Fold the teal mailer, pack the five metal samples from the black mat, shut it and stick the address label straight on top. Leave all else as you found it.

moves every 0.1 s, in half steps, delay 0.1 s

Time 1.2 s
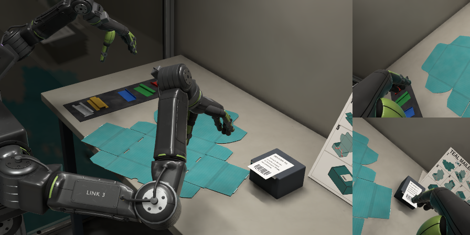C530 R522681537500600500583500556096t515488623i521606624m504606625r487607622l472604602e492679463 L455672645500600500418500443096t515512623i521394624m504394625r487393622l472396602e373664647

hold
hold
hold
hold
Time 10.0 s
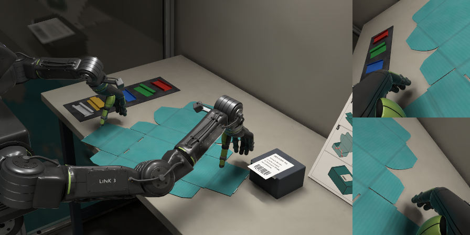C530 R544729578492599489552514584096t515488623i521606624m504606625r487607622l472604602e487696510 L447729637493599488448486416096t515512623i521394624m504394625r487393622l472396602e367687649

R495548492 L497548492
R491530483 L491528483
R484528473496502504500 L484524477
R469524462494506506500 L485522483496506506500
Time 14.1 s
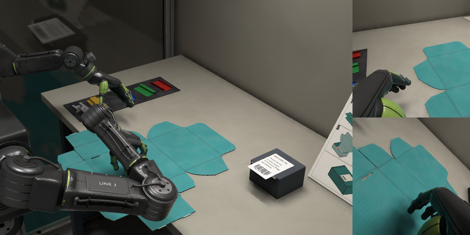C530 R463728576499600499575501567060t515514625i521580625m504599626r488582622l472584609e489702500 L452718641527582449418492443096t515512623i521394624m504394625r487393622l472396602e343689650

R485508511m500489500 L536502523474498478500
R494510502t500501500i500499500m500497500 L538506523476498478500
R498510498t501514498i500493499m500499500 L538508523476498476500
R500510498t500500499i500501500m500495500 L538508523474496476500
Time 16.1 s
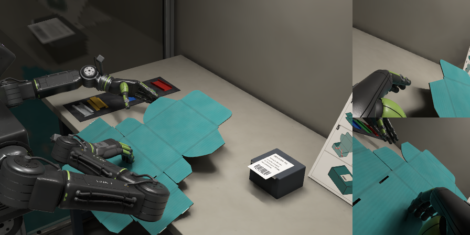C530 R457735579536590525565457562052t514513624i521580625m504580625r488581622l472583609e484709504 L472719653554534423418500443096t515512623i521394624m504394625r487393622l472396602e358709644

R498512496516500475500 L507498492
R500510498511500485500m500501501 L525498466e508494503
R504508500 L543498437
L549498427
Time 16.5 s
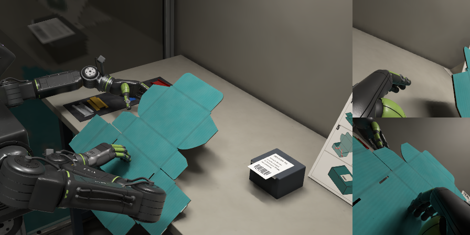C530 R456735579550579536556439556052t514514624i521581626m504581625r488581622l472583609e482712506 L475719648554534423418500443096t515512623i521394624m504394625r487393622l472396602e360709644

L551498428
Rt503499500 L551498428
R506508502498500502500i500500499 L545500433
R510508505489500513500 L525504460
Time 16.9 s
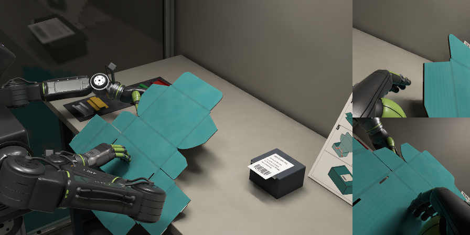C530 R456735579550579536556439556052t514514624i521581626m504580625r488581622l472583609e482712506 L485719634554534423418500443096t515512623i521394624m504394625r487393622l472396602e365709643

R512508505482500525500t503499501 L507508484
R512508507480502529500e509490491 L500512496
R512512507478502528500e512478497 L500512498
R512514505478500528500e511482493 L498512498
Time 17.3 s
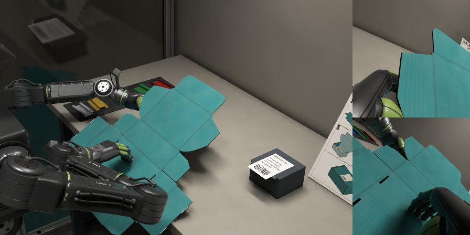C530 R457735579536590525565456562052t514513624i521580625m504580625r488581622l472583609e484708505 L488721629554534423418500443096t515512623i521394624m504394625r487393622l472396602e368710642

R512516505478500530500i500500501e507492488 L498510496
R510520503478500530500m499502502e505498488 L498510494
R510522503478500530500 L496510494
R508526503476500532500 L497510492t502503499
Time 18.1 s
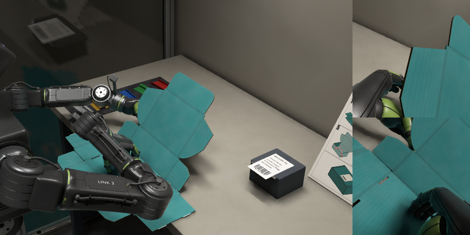C530 R459735581501600503573497568052t515512624i521578625m504578625r488581622l472583609e486706503 L484724625554534423418500443096t513509624i521394624m504394625r487393622l472396602e361709644

Ri501503501m500505502 L491490489t506506498
Rt503502500i501503501m500505502 Lt506506498
Lt506506498
Rt503503501m500506502 Lt506507498
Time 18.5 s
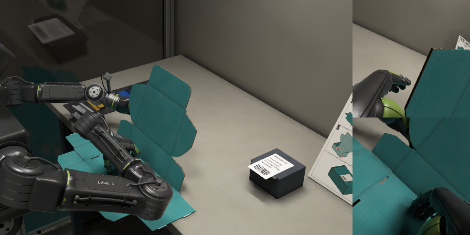C530 R459735581501600503573498568052t515512624i521579625m504579625r488581622l472583609e486706503 L482722623554534423418501443096t514510623i521394624m504394625r487393622l472396602e360708645

R493526491496508502500i500504501 L491496489
R485526485496518502500 L474494476500502502500
R480526478494526504500m500505502e488510521 L462496467500504502500t504506498
R476526476494528504500t505499500e492498525 L458496465
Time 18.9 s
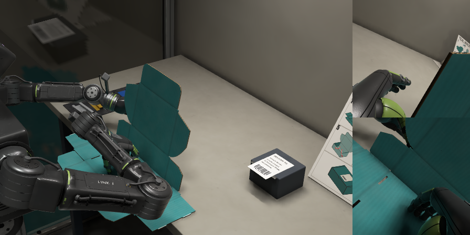C530 R457735580501600503579497561052t513517625i522584626m505585625r488581622l472583609e485706507 L478722621553534423418500443096t518511623i521394624m504394625r487393622l472396602e356705646

R482526477494522504500t503498500i500504500m499500501e495498518 L455504461t501507497
R489524483t502502499i500500499m498495499 L447514458
R495524488t502508498i499495499m498491499 L456518467500502500500t500508497
Rt502516497i499489499m498488499 L479508482t499507497
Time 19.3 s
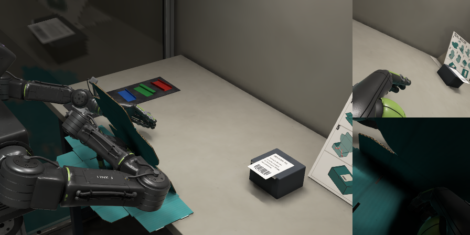C530 R454735578502600503585497552053t514520624i522587626m506590625r488581622l472583609e485704510 L468723614553534423418500443096t521509624i521394624m504394625r487393622l472396602e347702647

Rt503517497i499487500 Lt495511496
Rt502510499i499488500m499495500 Lt496513495
Rt501498501i499490500 Lt496513495
Rt499479503i499496500m500501501 L498504494t494512494
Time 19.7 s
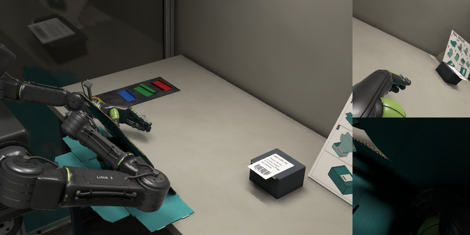C530 R455735578502600503586496552032t516534621i522584625m504579624r488581622l472583609e484705509 L467724613553534422417500444096t520509624i521394624m504394625r487393622l472396602e347702647

Rt499477503i499495500 Lt493512494
Rt499475503m499503502 Lt493510495
Rt499476502 Lt492508496
Rt499478501i498495501m499504502 Lt491507496
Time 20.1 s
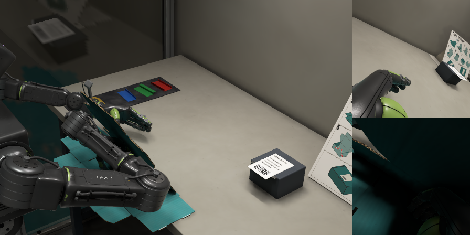C530 R454735578502600504586497551045t516521624i522582625m504578625r488581622l472583609e484705509 L467724612553534422417500444096t520512623i521394624m504394625r487393622l472396602e347702647

Rt499481500 L517500509t490506496
Ri498494500m500505501 L552492534t489506496
Rt499493500 L568496553
Rt499498500e502496496 L564510563
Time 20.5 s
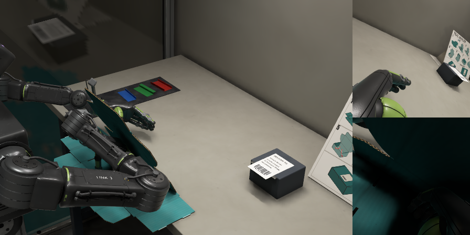C530 R454735578501600503586497551062t515503624i522582626m504579625r488581622l472583609e484705509 L474722617552534422417500444096t511516620i521394624m504394625r487393622l472396602e355707645

R499516490t499501500i498493500m500505502 L541522569t500501500
R499504490t499503500m500506502e506484500 L512526577500498500500t504497503
R499484490t499505500e510460507 L484520581t505496503
R500460494t500508500e515434509 L462508581t504494503i500501500m500502500r500501500l500501500
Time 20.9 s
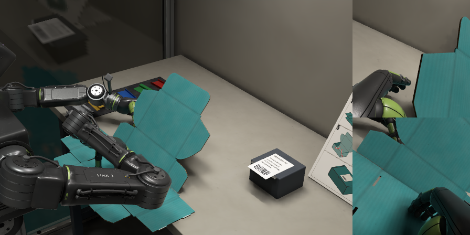C530 R454735577500600502586499552061t515504624i520579626m505580625r488581622l472583609e485702510 L481727631552534422417500445096t511516621i521394624m504394625r487393622l472396602e361713642

R500442496t501508500i501503500m500499500e513422511 L452494577t502487502i500512501m500513500r500512500l500509505
R498440496i501504500m500497499e507426511 L451478569t501484501i500515501r500512500l500508504
R498446498i501504500m500496499e503436508 L460454555t501487500i500513500m500512500r500511500
R500452498e502440504 L471430540t500489500i500512500m500512500r500512500l501511503
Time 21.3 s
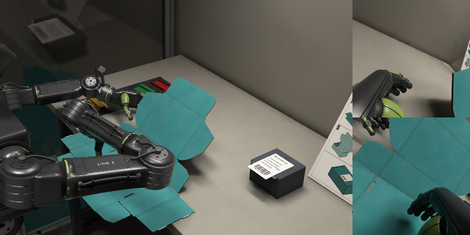C530 R454723577500600501586500551053t515513624i521579626m504582626r488581622l472583609e489683512 L470725650553534422417500444077t515499624i521408625m504406625r488405622l472404607e356711644

R502466498e500454502 L484440523t500487500i500512500m500512500r500512500l500513502
R500484496 L493470508t500487500i500513500m500512500r500512500l500512501
Lt500489500i500512500m500512500r500512500
R500500498 Lt500491500i500512500m500512500r500512500l500508499
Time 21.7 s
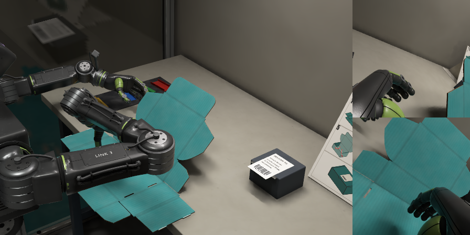C530 R454718577499600501586500552052t515513624i521580626m504580626r488581622l472583609e489677511 L467716655553534422417500444047t515484624i521423625m504421625r488419622l473421610e354707645

Lt500491500i500512500m500512500r500512500l500509499
Lt500491500i500505500m500511500r500512500l500510500
Lt500491500i500505500m500505500r500505500l500505500
L500496496t500496500i500503500m500504500r500504500l500505500
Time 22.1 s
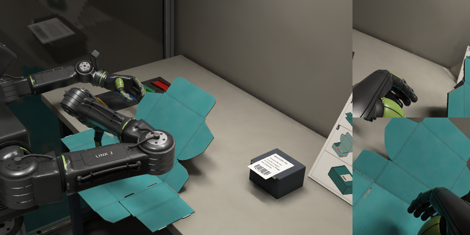C530 R454718577499600500586500552052t515513624i521580626m504580626r488581622l472583609e489677511 L467716655553534422417500444025t515474624i521435625m504435625r488433622l473430609e354707645

Lt500496500r500502500l500504500
Lt501495498i500503499m500503499
Lt500499500i500501500m499500500
hold
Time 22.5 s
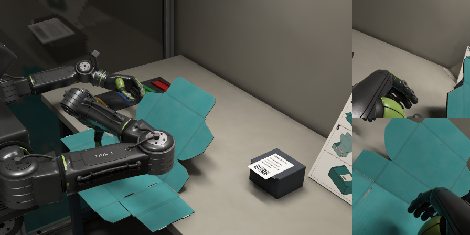C530 R454718577499600501586500552052t515513624i521580626m504580626r488581622l472583609e489678511 L467716655553534422417500444013t515467624i521439625m504439625r488437622l473436609e354707645

Lt500501501 B499500500
B491499501
L498498496 B478498501
B465497502
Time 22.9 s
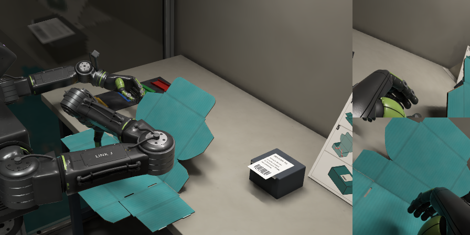C530 R454718577499600500586501552052t515513624i521580626m504580626r488581622l472583609e488678511 L467716655553534422417500444015t515468624i521439625m504438625r488438622l473436609e353707644

R491492491500500498500 B454496502
B445494503
B441494503
B442494503
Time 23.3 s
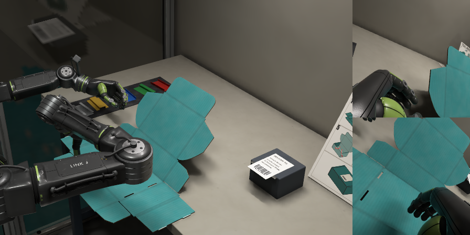C530 R435717562500600500585500552052t515513624i521580626m504580626r488581622l472583609e468677495 L447716640553534423418500443014t515468624i521439625m503438625r488438622l473436609e332707627

B446495502
B453496502
B464497502
B477498501
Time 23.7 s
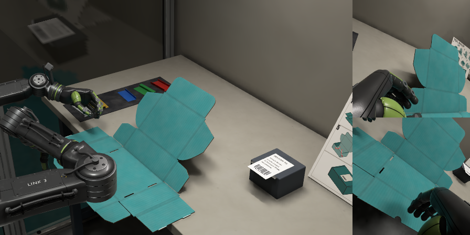C530 R417717547500600500585500553052t515513624i521580626m504580626r488581622l472583609e452677482 L429716625554534423418500443014t515468625i521439625m503438625r488438622l473436609e316707614

B490499500
hold
hold
hold
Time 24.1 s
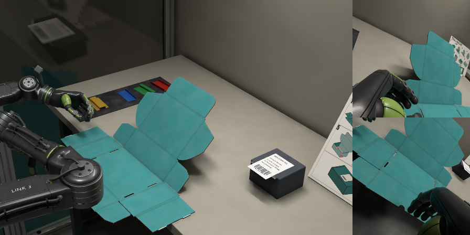C530 R415718545500600500585500553052t515513624i521580626m504580626r488581622l472583609e450677481 L427716623554534423418500443014t515468625i521439625m503438625r488438622l473436609e314707612

hold
hold
R521500510500490500500 L494496469516498503500t500510500i500490500m501491500r500491500l500491500
R546504523500482500500e515474463 L492498445532496506500e479490507
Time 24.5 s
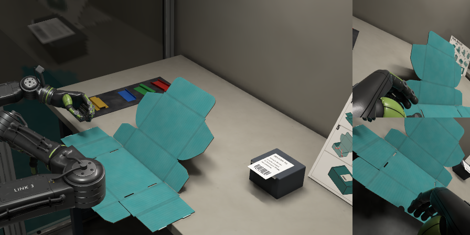C530 R415718546500600500584500554052t515513624i521580626m504580626r488581622l472583609e451677479 L426716623554535424418501442015t515468625i521438625m504438625r488437622l473435609e312706612

R556506526500478500500e515474459 L489496433536496507500m500493500e455466509
R556504528502478500500e513496465 L487496433536496505500e461448515
R554504528502478502500e510516471 L487496435538496507500l500499500e469454512
R554504528502478500500e508522477 L489498433536498507500
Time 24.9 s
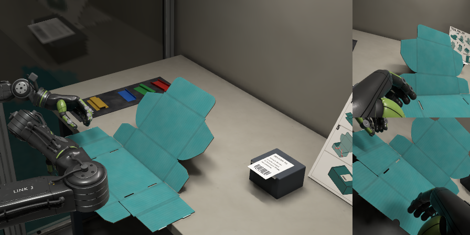C530 R426719551500600500576500565052t515513624i521580626m504580626r488581622l472583609e453674473 L424717611554555436420511441033t515477624i521429625m504429625r488429622l473427609e304700614

R556504528502478500500 L489498431536498507500
R554504528502478500500 L489500431536496507500
R554504528502478500500 L489498433536496505500
R554502528502478500500 L489498433538496507500
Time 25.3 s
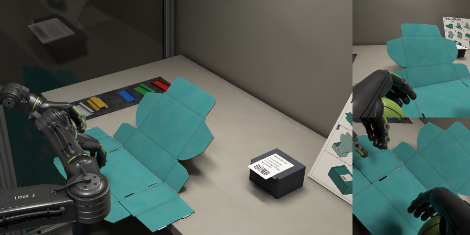C530 R439720559500600500562500579052t515513624i521580626m504580626r488581622l472583609e454678468 L421718595552574458420524444034t515478624i521429625m504429625r488429622l473427609e302696615

R554504528502478500500 L489498433538496507500
R554504528502478500500 L491500433536496507500
R552502528502478500500 L491502433536496507500
R552502528502478500500 L489502433538496507500
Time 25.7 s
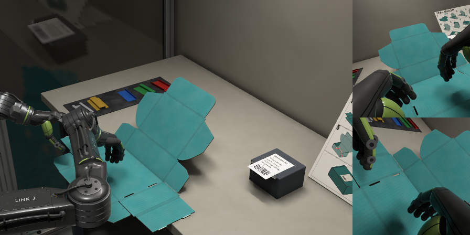C530 R450721565499600500549500587052t515513624i521580626m504580626r488581622l472583609e454680468 L419719584549584478421533449034t515478624i521429625m504429625r488429622l473427609e308699614

R552504528502478498500 L489502433538498507500
R554504526502478498500e494502522 L491502431536498507500
R554502528502478500500 L493502431536496507500e600520477
R550504526502480500500 L497506438536496505500e598516471
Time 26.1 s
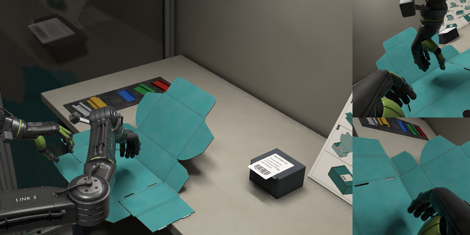C530 R464723572500600500532500595052t515513624i521580626m504580626r488581622l472583609e453681474 L417720569545589507420544459034t515478624i521429625m504429625r488429622l473427609e329706611

R529520514500488498500 L499520462527498494500e548524475
R508536503 L497536486515500483500e491534487
R498540500 L488542497512500479500e462536493
R496542498 L484542499510502477500
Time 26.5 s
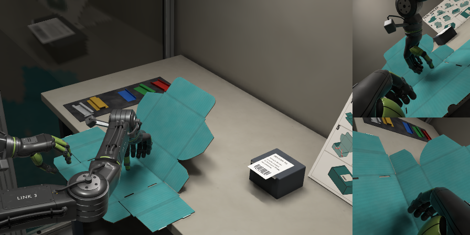C530 R469729575500600500525500597052t515513624i521580626m504580626r488581622l472583609e452685477 L416725563551583523424556466034t515478624i521429625m504429625r488429622l473427609e332713607

R498542498 L490542497510502477500
R500542498 L500542502510502479500
R500526498 L531538520507502486500
R498526496498500502500i500502500m500502500 L555528538e508492505
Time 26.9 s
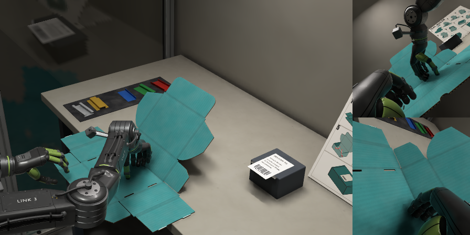C530 R469735575501600501525499597051t515513624i521579625m504579625r488581622l472583609e451688477 L416734563564572528434570472034t515478624i521429625m504429625r488429622l473427609e324719605

Ri500502500 L546484533e519476511
L525438518e519468515
Ri500503500m500503500 L521422516e521462516
Rm500503501 L532426524t499495499e525460512
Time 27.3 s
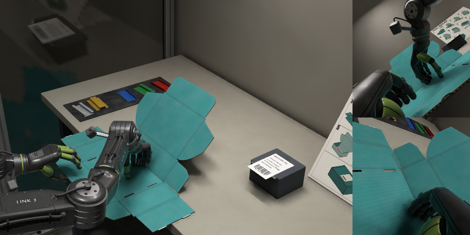C530 R469735575500600501525499597051t515513624i521579625m504579625r488581622l472583609e451688477 L424729569565571528435570472039t516483625i521429625m504429625r488429622l473427609e328712608

Ri501503500 L546440531t499492499e523462512
Rt500501501i501503501 L555458538t499490499e523468508
Ri501503501 L561480543t499489499e522478504
L563498545t500489499e520488499
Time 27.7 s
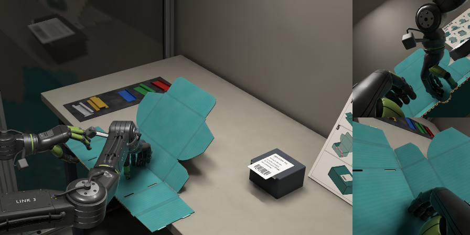C530 R469735575500600501525499597052t515513624i521580625m504580625r488581622l472583609e451688477 L432718575565571528435570472039t515483625i521429625m504429625r488429622l473427609e332707610

Rm500502501 L557514540t500490499e516500495
L546524531e513506493
R498526496t500499500 L527518518t501491498
hold
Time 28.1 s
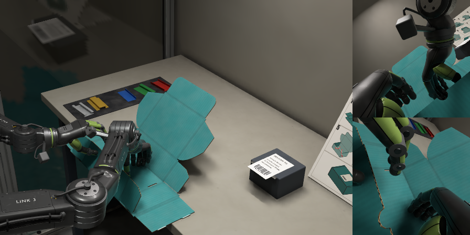C530 R469735575500600501525499597051t515514625i521580626m504580625r488581622l472583609e451688477 L445721584564571528435570472031t515475624i521429625m504429625r488429622l473427609e336706609

Lt500497499
hold
Lt500501500
Lt500502501
Lt500503501
Lt500504501
Lt500505501
Ri500503500 L496500500t500512501i500495500m500495500r500495500l500495500
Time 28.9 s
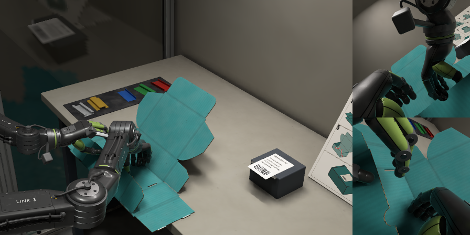C530 R469735575500600501525499597051t515514624i521580626m504580625r488581622l472583609e451688477 L445721584565571528435571472028t515472624i521429625m504429625r488429622l473427609e336706609

Rt500499500 L471492486t500515501i500493500m500493500r500493500l500493500
L446484472t500515500i500495500
L438488473498500506500t500510500e471490512
L445498486495502512500
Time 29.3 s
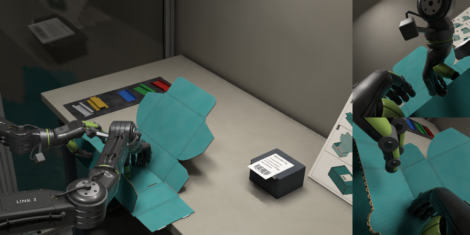C530 R469735575500600501525499597052t515513624i521580625m504580625r488581622l472583609e451688477 L437719580564571528434570472050t515488624i521423625m504422625r488422622l473420609e331705611

L458506503493502520500t500498500
Ri500503500 L467510516490502527500t500495500
Rm501503502 L472510522488504529500t500494500
L478510520488504527500
